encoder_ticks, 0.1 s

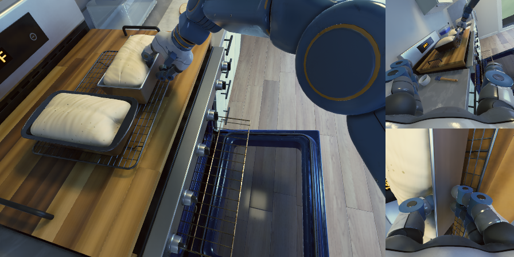R joints 44 42 -6 52 34 47 108, 569 -633 469, 70 1 -72, -72 -4 -70, 12, tips 0 -23 115, 15 12 118, -15 12 117. L joints 10 12 -10 133 79 72 -85, 398 100 576, 35 -93 -7, -86 -29 -41, 115, tips 0 72 116, 15 -71 117, -15 -71 117. Torso joints 192. Camera 311 -215 827, 25 -53 -81, -96 -26 -12
2543,2531,1978,2639,2439,2578,3271,12,0,-23,115,15,12,118,-15,12,117,2167,2181,1935,3564,2951,2867,1085,115,0,72,116,15,-71,117,-15,-71,117,192

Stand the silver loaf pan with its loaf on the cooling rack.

2549,2531,1984,2645,2445,2574,3262,27,0,-24,116,15,25,117,-15,25,117,2166,2182,1935,3563,2952,2867,1086,115,0,72,116,15,-71,117,-15,-71,117,192
